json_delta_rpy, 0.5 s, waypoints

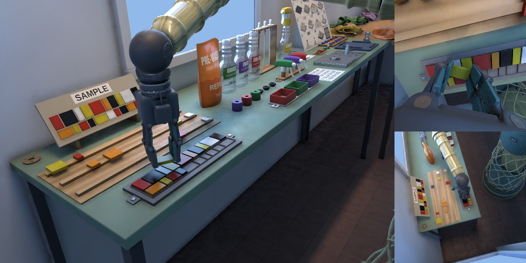R 743 -60 58, 1 0 -100, -91 -42 -1, 40. Camera 607 585 414, 8 -90 -43, -100 -5 -7

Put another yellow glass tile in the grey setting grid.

{"arm": {"position": {"x": -55.0, "y": -17.8, "z": -15.0}, "rotation": {"roll": 0.2, "pitch": 0.5, "yaw": 28.3}, "grip": 0.32}}
